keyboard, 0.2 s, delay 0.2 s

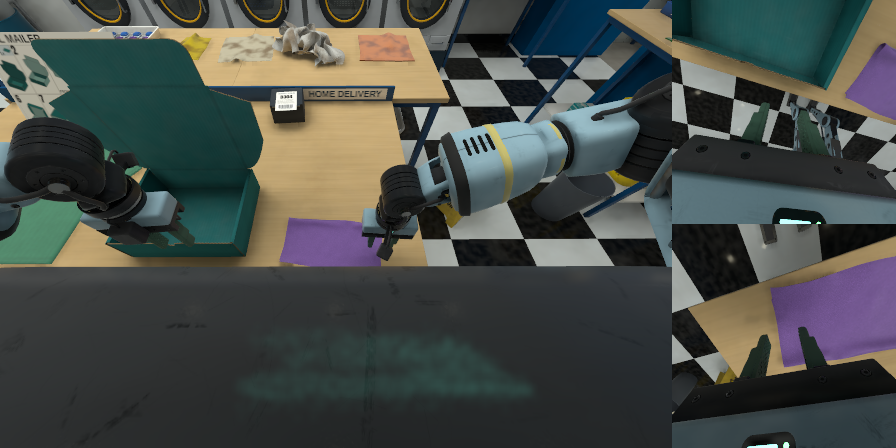R 113 517 242, -1 100 0, -100 -1 6, 40. L -313 393 189, 0 100 0, 100 0 8, 40. Base. Head 0 60. Camera 561, 0 87 50, 100 0 0

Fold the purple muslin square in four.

R> d1 f2 w4 L> a11 r1 w3 e2
